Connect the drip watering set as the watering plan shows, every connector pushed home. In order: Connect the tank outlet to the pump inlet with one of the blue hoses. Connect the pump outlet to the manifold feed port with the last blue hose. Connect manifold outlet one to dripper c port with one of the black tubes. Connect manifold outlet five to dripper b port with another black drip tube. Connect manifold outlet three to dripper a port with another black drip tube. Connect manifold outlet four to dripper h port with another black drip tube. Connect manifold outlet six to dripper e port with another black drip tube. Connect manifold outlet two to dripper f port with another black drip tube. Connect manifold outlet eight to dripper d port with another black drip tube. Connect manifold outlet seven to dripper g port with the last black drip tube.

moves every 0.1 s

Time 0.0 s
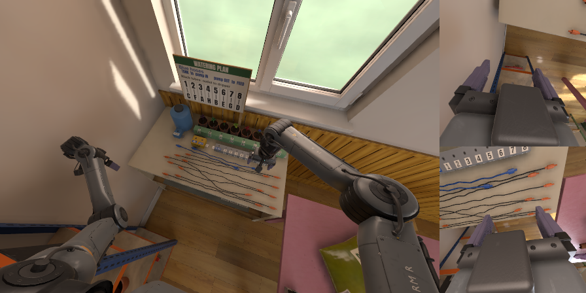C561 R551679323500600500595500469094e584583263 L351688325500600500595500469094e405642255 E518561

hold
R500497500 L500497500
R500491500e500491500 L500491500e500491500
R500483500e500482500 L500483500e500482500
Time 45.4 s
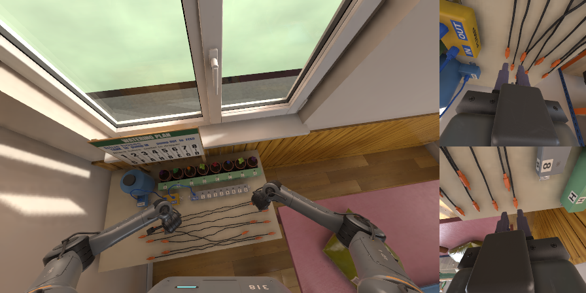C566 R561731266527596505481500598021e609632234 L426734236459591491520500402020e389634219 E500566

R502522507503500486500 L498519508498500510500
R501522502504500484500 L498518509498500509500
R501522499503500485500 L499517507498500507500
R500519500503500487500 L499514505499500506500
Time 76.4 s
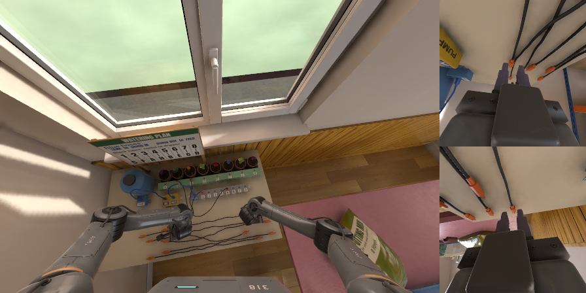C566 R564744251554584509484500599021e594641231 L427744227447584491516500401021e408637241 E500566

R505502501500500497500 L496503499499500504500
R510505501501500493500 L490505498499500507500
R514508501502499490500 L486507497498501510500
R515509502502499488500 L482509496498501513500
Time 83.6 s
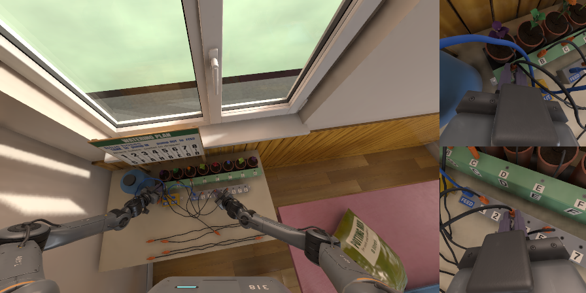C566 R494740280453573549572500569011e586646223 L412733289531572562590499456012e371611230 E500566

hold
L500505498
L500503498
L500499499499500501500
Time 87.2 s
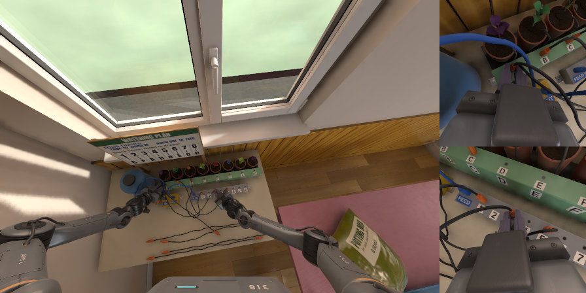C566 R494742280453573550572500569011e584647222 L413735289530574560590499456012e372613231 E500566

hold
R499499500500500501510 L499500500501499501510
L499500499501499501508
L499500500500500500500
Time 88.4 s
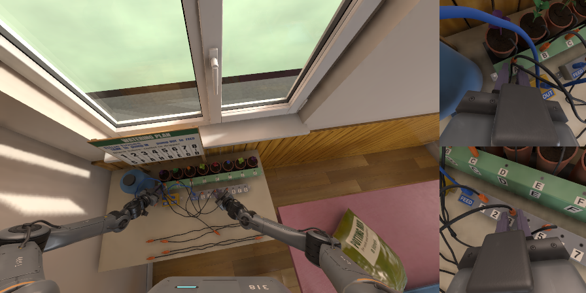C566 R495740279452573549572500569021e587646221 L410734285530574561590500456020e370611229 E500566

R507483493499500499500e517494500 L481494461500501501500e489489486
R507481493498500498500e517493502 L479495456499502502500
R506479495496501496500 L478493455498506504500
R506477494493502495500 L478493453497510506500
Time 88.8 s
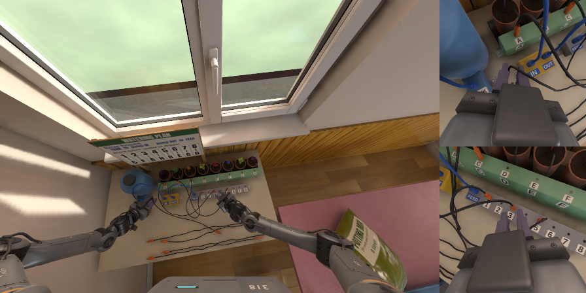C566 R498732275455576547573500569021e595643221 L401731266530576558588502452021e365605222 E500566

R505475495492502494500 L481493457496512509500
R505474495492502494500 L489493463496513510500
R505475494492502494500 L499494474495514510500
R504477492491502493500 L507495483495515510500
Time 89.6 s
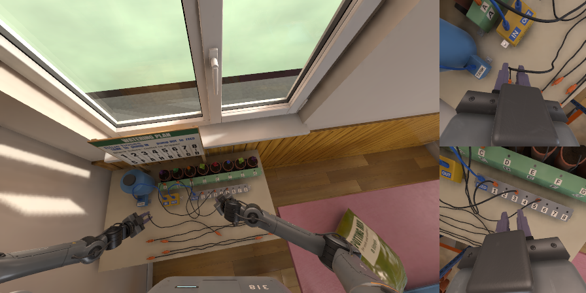C566 R499713266475593527578503563021e595644218 L403727245523591535557516419020e359593219 E500566

R498497472491502493500 L517495494494514511500
R501499472492502494500 L516494495495514511500
R505500471492502494500 L515492495495514510500e501498510
R507500470491502493500 L514491495495514510500
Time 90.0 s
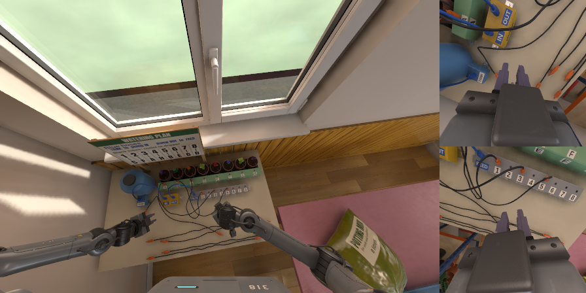C566 R500712255484597517580503560021e588647207 L409724243515596524538517409020e359591222 E500566

R507500469491502493500 L513490495495515511500
R507500470491502493500 L514489495495515511500
R507500471491502493500 L514489496495514510500
R507499470492503493500 L513489495495514511500
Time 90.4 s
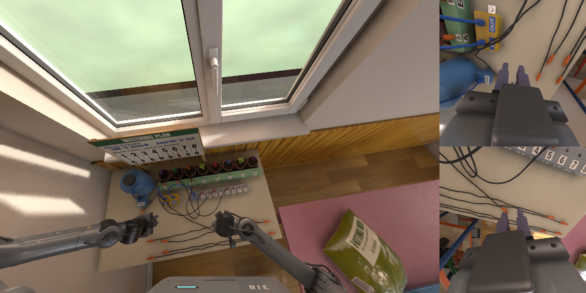C566 R503711239496600502582503557021e581648193 L416718241502599514510513401020e360592226 E500566

R507499470492503493500 L514489495495514511500
R508499470491502493500 L514489496495514510500
R506498471491502493500 L512489496494513510500
R506498473492502494500 L512490496495512510500
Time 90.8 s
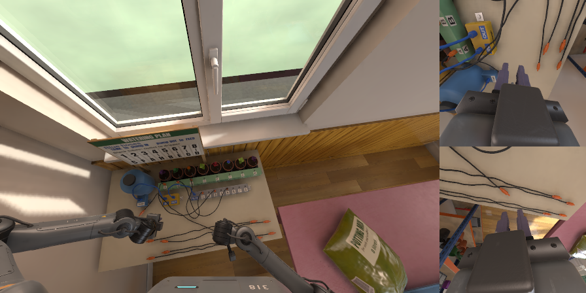C566 R506711228505599490584501554021e576647183 L421714239490599508490507401020e365597235 E500566

R505499480494501495500 L509492498496510508500
R504500485496501497500 L506495498497507506500
R501500493e496498494 L502497499
R501500498499500499500
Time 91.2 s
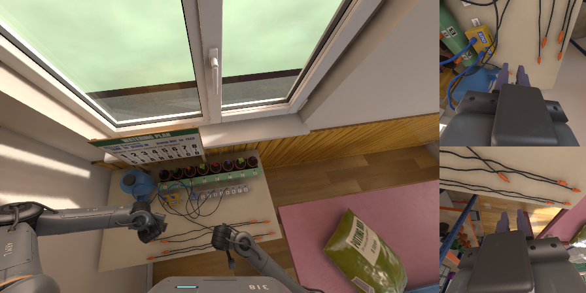C566 R508710219510598482585500552021e574646179 L424711238480598505476500403020e371603243 E500566

hold
R500500500500500500500
L501501500500501500500
hold
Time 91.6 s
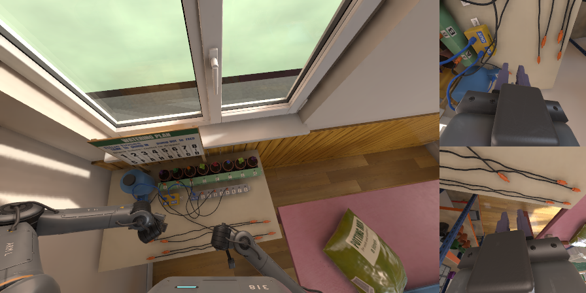C566 R508710219511598482585500552021e574646178 L424711238480598505476500403020e371603243 E500566

B500500502
B501501512
B503503526
B505505541
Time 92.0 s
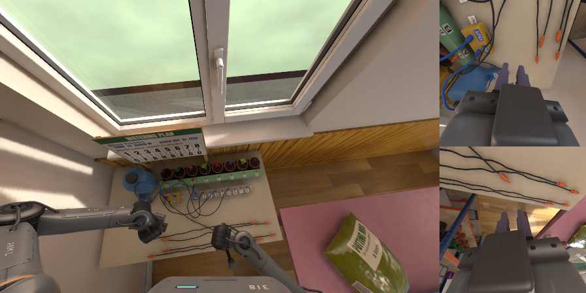C566 R508710219511598482585500552021e574646178 L425711238480598505476500403020e371603243 E500566

B507506553
B508506562
B508507567
B508507569
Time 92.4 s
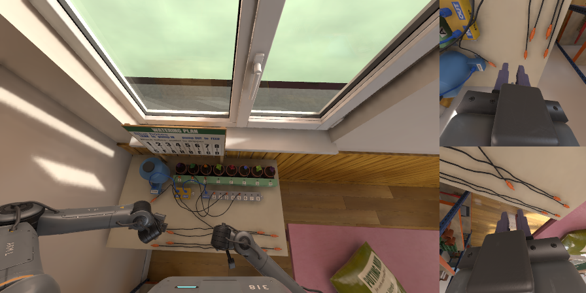C566 R508710219511598482585500552021e574646178 L425711238480598505476500403020e371603243 E500566

B508507567
B507507561
B506506552
B505504541
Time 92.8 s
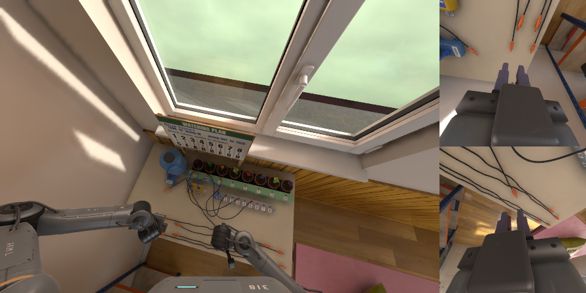C566 R508710219511598482585500552021e574646178 L424711238480598505476500403020e371603243 E500566

B503502526
B501501511
L500500499
hold
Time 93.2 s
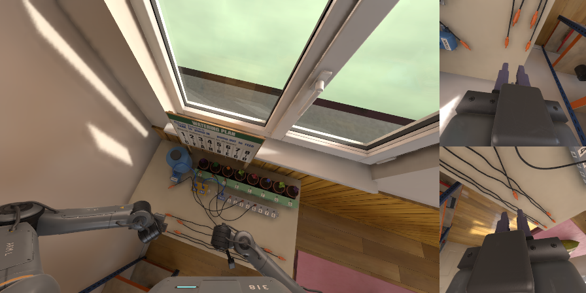C566 R508710219511598482585500552021e574646178 L424711238480598505476500403020e371603243 E500566

hold
hold
R500507500 L499505505
R500515500 L498512511
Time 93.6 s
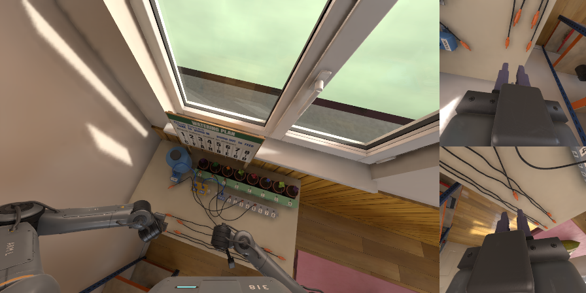C566 R508712219511598482585500552021e574646179 L424712239480598505476500403020e371603243 E500566

R500524500 L496520520
R500532500 L495527525
R500535500498499498500 L495531527501499502500
R500532499495499497500 L495531525501499504500
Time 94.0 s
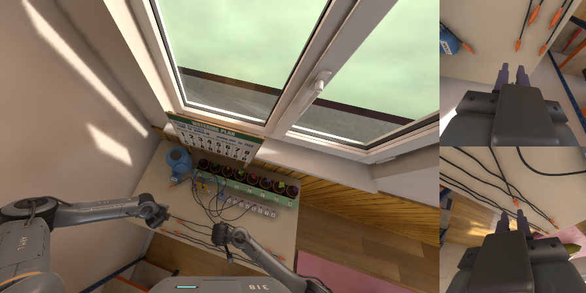C566 R508727219513597480585499553021e575648186 L422725250478597505476500403020e375607246 E500566

R499527499491500495500 L496528518502500507500
R500523499489500493500 L497525509503500511500e530525513
R501520498488500493500 L498524504504500514500
R502519499488500493500 L499522502504500515500
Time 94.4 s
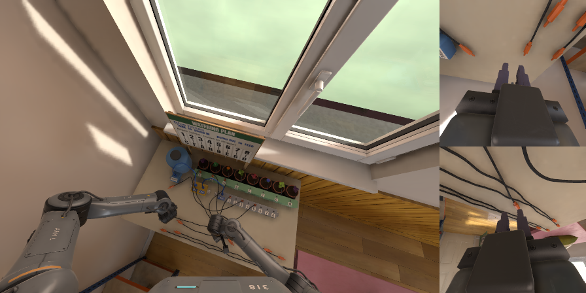C566 R508736218522591466585500553021e562650190 L421735254464593509476500403020e388618251 E500566

R500517499490500494500 L499520500503500514500
R499515499492500495500 L499518500503500512500
R500512500495500496500 L500513499502500508500
R500507500498500498500 L501508499501500504500
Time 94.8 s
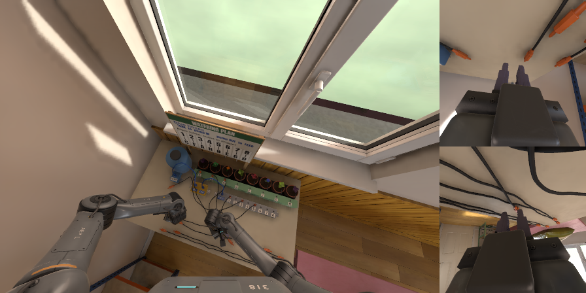C566 R508743218529584454585500553021e553651197 L420743254448584513476500403020e402629250 E500566

R500503500499500500500
L500501500
hold
hold
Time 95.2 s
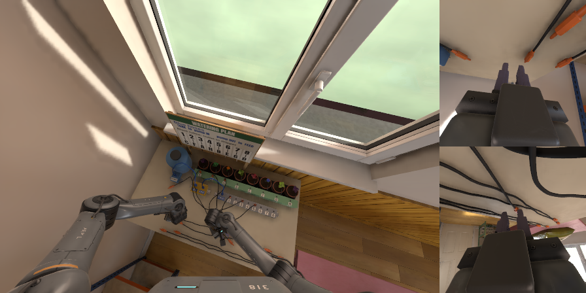C566 R508744218529584453585500553021e552651198 L420744254447584513476500403020e403630250 E500566

L500500503500498498500
R500500500500498500500 L499500507500496496500
R500500499500497500500 L497499512501493494500
R501500499500497500500 L497499516501489492500
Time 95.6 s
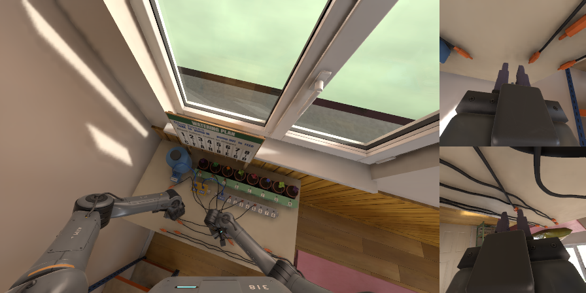C566 R508744218530584454583500555021e552651198 L420744258452587509485502401020e400627251 E500566

R502501498500496500500 L497500518501488490500
R502500498500495500500 L497499520501488489500
R501500498500495500500 L497499520501487489500e485486503
R501500498500496500500 L497499520501487489500
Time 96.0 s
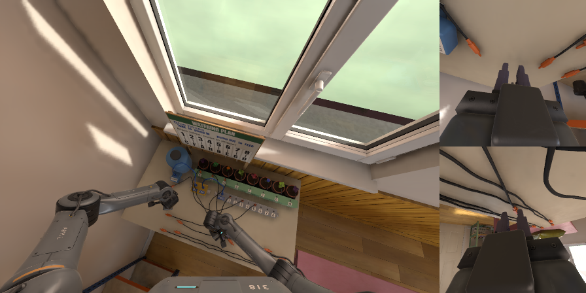C566 R509744217533584457579500561021e553651199 L418744267466594502505504400020e393622252 E500566

R502500499500496500500 L497498521501487489500
R501500498500495500500 L497498520501487490500
R500500498500495500500 L497499521501487490500
R501500499500496500500 L497499521501487489500
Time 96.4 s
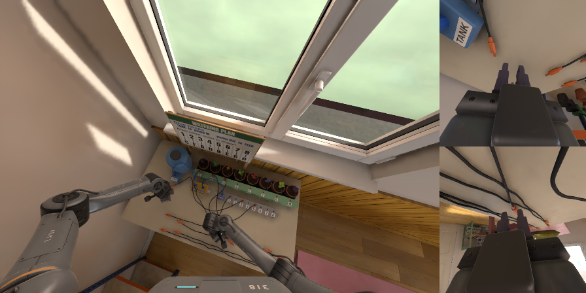C566 R510744216536584459575500566021e554651200 L417743275479598499523504403020e388618251 E500566

R501500499500496500500 L498499521502488490500
R501500499500496500500 L500501520502490491500
R502500498500496500500 L503504519501492492500
R502500498500496500500 L504506518500493494500
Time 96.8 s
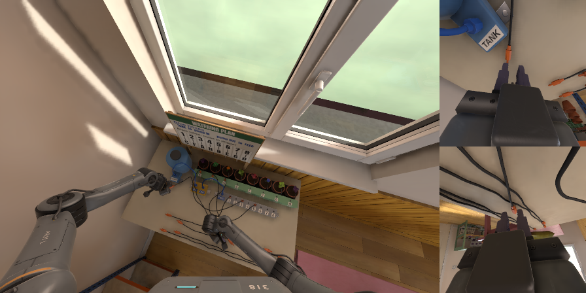C566 R510744216539584462570500571021e554651200 L417744285494600498540501408020e387617250 E500566

R501500499500497500500 L504505514500495497500
R501500500500498500500 L503504508500498498500
L501502504500499499500
hold
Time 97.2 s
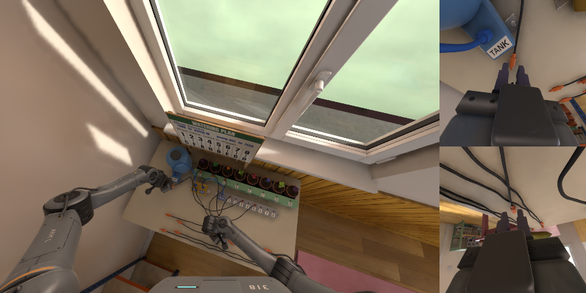C566 R510744215540584463568500573021e555651200 L418745288497600498544499410020e389619252 E500566

L500500500
hold
R501501499
R504503495498500498500 L500502500501500499500
R509506491496500495500 L500505500
R512509488494500493500 L500508500501500498500
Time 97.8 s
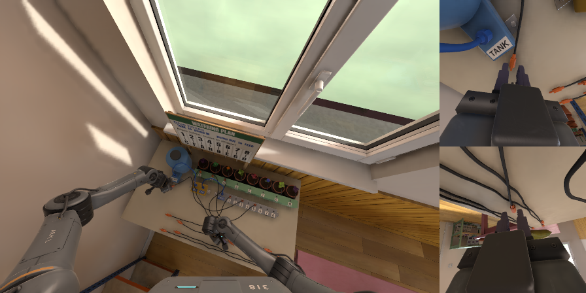C566 R512745213543581460568500573021e554651201 L418746288498600499544500410020e390619251 E500566

R514510488493500492500 L502510501502501497500
R509509492494500494500 L500509500
R503506496496500496500 L500507500500500500500
R499503497498500498500 L500506501
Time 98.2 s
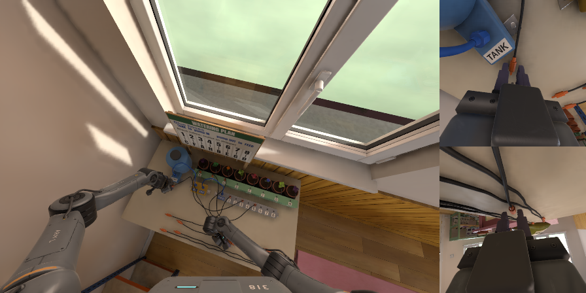C566 R516749209550573453568500573021e548650205 L419750288500600500543500410020e391621251 E500566

R498502497499500499500 L500505500499500501500
R497502497 L499505499499500502500
R496502498 L500505500499500502500
R498503499 L500504499499500502500
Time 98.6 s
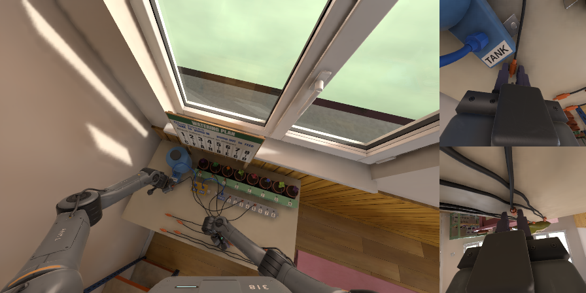C566 R515750208551572453568500573021e546650206 L418753288498600499543500410020e394623252 E500566

R499503500 L500502499
hold
hold
R500500500500500500480 L500501501500500500480
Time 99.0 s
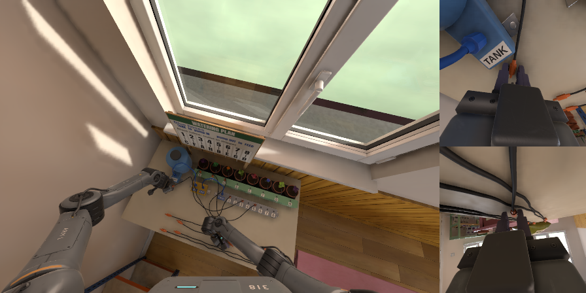C566 R515751208551572453568500573021e545650207 L418753288497600498543500410020e395623252 E500566

hold
L500500500
hold
hold
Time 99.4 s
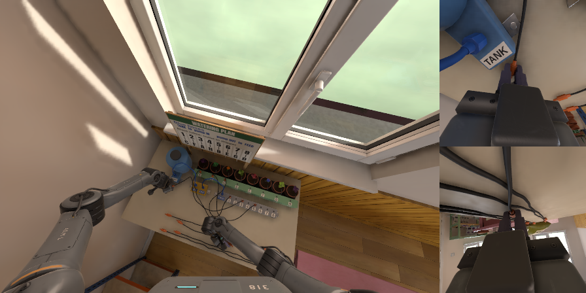C566 R515751208551572453568500573013e545650207 L418753288497600498543500410012e395623252 E500566

hold
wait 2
R501497500 L500498498
R503493500 L499496494
R507490499500499500500 L499495489500503500500
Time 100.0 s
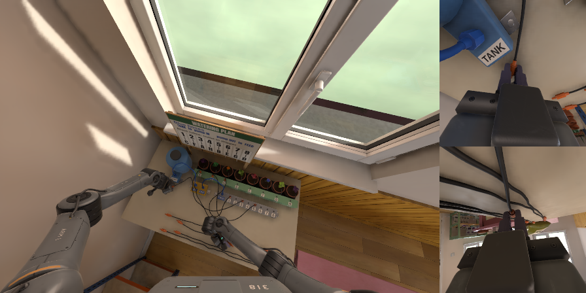C566 R516749208551572453568500573012e547650206 L418752286497600498543500410012e394623251 E500566

R511489499500498500500 L498495486500507500500e489493498
R515491499500497500500 L499497483500511500500
R520494499500495500500 L498498483500514500500
R524496499499494499500 L499500480500516500500
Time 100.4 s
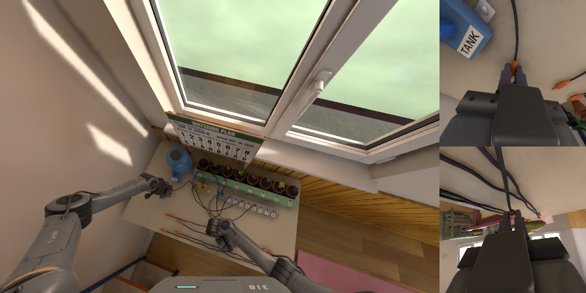C566 R523745208553572456564500577012e554651200 L417751279497600499525500403012e389620250 E500566

R526498498499493499500 L499500481500516500500
R527500499500493500500 L498500481500517500500
R527500499500493500500 L498499482500517500500
R526499499500493500500 L499499481500516500500
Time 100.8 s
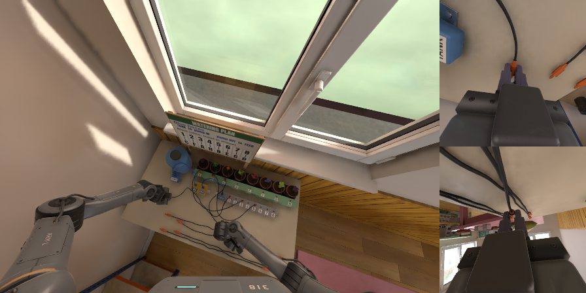C566 R535745207558572462555500583012e563651197 L417751270497600500500500400012e385618247 E500566

R526499499500493500500 L498500482500516500500
R527500499500493500500 L498501482500516499500
R526500499500493500500 L499502484500514499500
R525499499500493500500 L499504488500509500500
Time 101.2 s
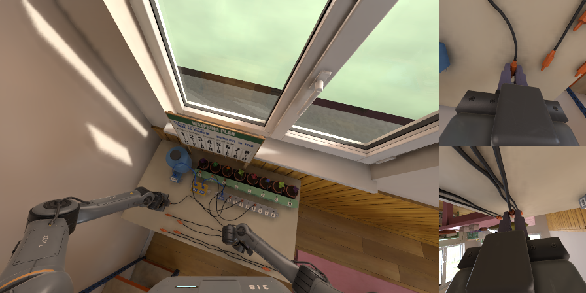C566 R547745207562572468545500589012e573650195 L416751263497600501478500403012e382616245 E500566

R523499499500494500500 L499505491500505500500
R517500499500495500500 L499505494
R511500500500497500500 L499504496
L499502499
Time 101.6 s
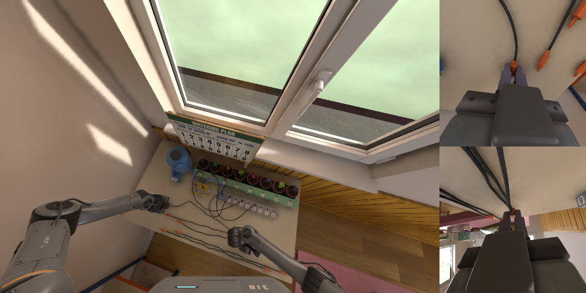C566 R554744207563572472540500592012e580649195 L416753261497600501475500403012e383617245 E500566

R501500500
hold
L500500500
L500500500500501500510
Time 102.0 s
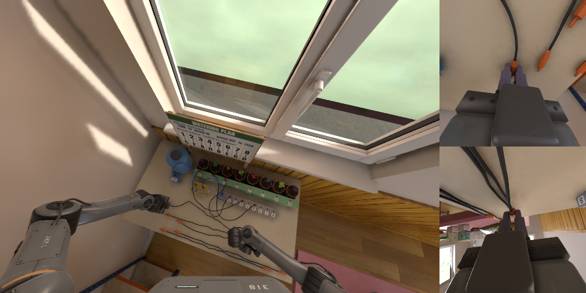C566 R554744207563572472540500592012e580649195 L416753261497600501475500403012e383618245 E500566

L500500500500501500508
hold
hold
hold
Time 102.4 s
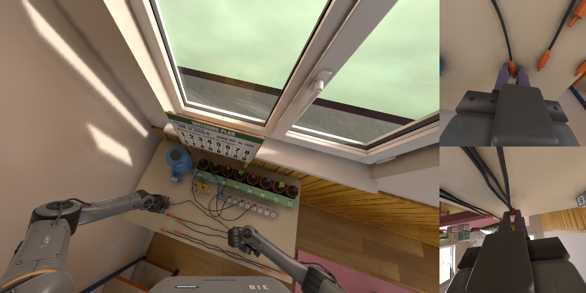C566 R554744207563572472540500592012e580649195 L416753261497600501474500403020e383618245 E500566

hold
L500500500500500501500e502499504
L499498500500500503500
L500496501501500505500
